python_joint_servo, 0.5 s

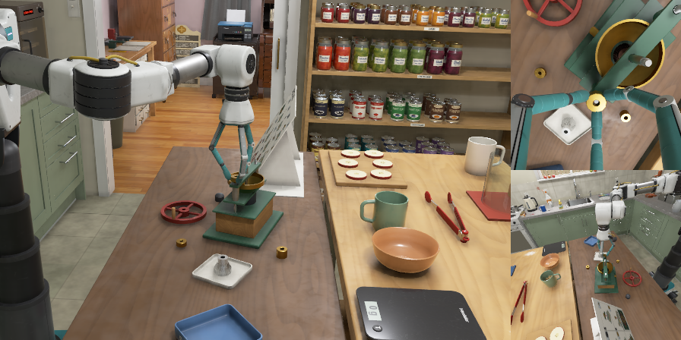R joints 83 33 -85 93 84 -92 74, 627 -127 180, 0 0 -100, 97 -24 0, 21, tips 0 -16 198, 15 9 199, -14 10 198. Torso joints 475. Base. Camera 564 -1395 700, 8 93 -37, 100 -8 3
arm.servo_j([1.450, 0.570, -1.479, 1.629, 1.460, -1.603, 1.293])
arm.gripper.move(0.021)
arm.move_thumb(0.000, -0.016, 0.198)
arm.move_index(0.015, 0.009, 0.199)
arm.move_middle(-0.014, 0.010, 0.198)
torso.move(0.475)
base.move(0.000, 0.000, 0.000)

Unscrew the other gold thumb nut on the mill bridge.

arm.servo_j([1.476, 0.569, -1.514, 1.628, 1.481, -1.584, 0.003])
arm.gripper.move(0.007)
arm.move_thumb(0.000, -0.002, 0.194)
arm.move_index(-0.004, -0.005, 0.191)
arm.move_middle(0.003, -0.001, 0.191)
